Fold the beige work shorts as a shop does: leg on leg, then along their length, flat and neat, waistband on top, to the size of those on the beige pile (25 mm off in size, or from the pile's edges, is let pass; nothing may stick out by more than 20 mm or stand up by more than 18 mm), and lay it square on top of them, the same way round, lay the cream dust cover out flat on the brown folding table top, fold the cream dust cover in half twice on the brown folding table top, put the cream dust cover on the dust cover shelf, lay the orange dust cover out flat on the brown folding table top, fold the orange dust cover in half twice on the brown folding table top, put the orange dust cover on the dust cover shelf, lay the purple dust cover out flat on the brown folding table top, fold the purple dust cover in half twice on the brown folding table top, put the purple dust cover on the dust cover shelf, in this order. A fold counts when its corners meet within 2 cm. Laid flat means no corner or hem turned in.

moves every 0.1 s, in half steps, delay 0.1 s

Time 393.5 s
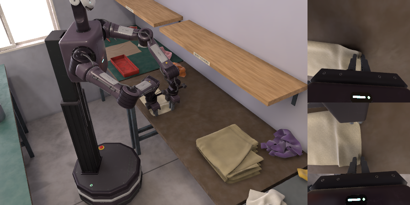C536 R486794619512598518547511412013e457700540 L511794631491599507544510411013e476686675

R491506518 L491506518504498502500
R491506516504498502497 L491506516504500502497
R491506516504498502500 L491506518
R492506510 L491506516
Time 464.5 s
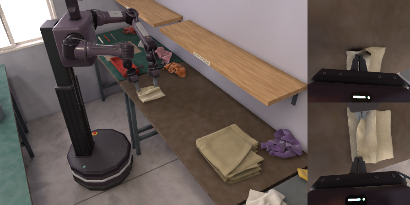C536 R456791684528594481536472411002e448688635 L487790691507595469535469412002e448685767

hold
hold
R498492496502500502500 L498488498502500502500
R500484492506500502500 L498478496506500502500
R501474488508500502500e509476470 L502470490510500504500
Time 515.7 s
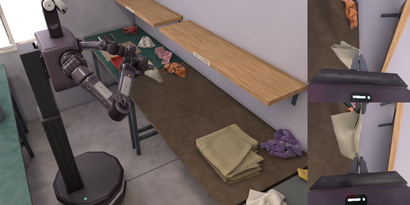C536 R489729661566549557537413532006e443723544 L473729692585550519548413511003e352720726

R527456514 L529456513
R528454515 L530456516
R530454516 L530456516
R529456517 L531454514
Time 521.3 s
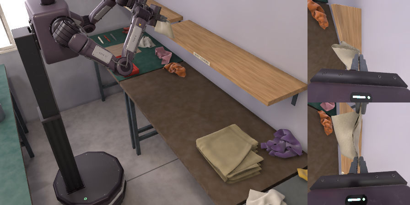C536 R509659672566550557538413532006e449680575 L494659702585550519548413511003e380675715

hold
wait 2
B504500500
B511500500
B520500500
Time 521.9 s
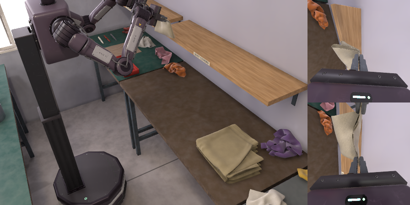C536 R510659672566549557537413532006e451680576 L494658702585549519548413511003e382675716

B528500499
B534500499
B538500500
B540500500
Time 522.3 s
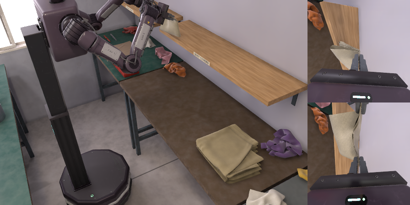C536 R524660679566550557538413532006e464679583 L509659710585550519549413511003e395675723

B540499499
B539499499
B535500500
B529500500
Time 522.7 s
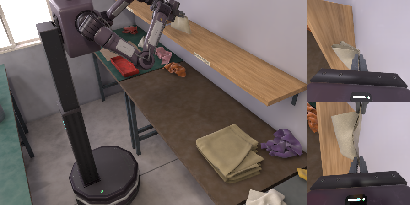C536 R540659686566550557538413532006e479680590 L524659717585550519549413511003e410675730

B523500500
B516500500
B507500500
hold
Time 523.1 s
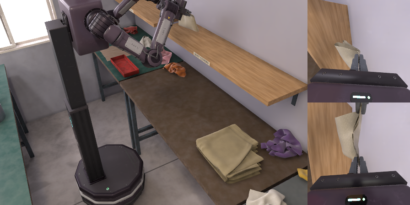C536 R546660690566550557538413532006e485680594 L531659720585550519549413511003e417675733

hold
hold
hold
hold
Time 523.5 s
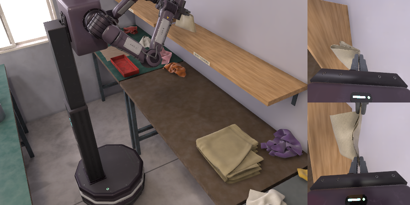C536 R545659689566549557538413532006e485680593 L530658720585550519548413511003e417675733

hold
hold
hold
hold
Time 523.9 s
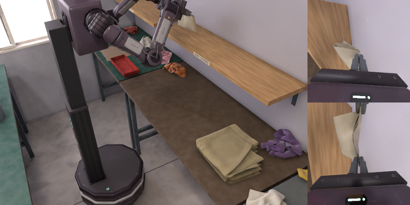C536 R546659690566550557538413532006e485680593 L530659720585550519549413511003e417675733

hold
L498498499
hold
hold
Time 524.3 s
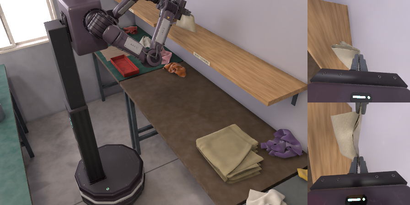C536 R546659690566550557538413532006e485680593 L530659720585550519548413511003e417675733

hold
hold
R505498503 L505498503
R518498509501500498500 L516498508501500498500
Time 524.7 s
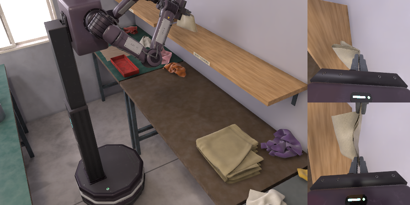C536 R546659690566550557538413532006e486679593 L531659720585550519548413511003e417674733

R531498514 L528500516
R539498516502500496500 L536500521500500496500
R540498518 L541500521
R540498518 L540498523502500496500
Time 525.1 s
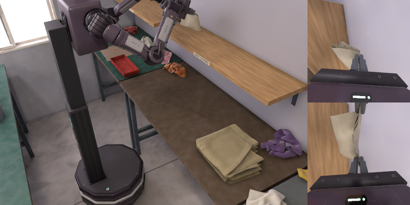C536 R555659694567548557536412531006e490674592 L539659725586548519547412511003e418671736

R540498518501500498500 L538500522
R539500520 L536502521
R537500519 L538502517
R538500517 L540502518
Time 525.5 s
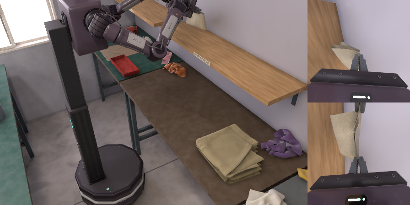C536 R565660699567547557536412531006e493669595 L549660730586547519546412510003e422666736

R540504518 L539502520
R539506520 L537504519
R536512518 L536512518
R532516516 L531516518
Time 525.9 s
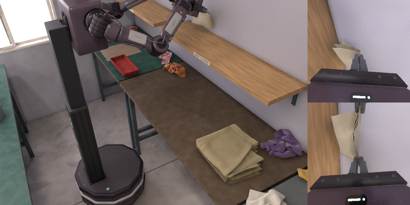C536 R574662703567547557536412531006e495664599 L558662735586547520546412510003e427662734

R521516511 L521514511
R509510505 L509510505
L499504502
R495500497 L495500497
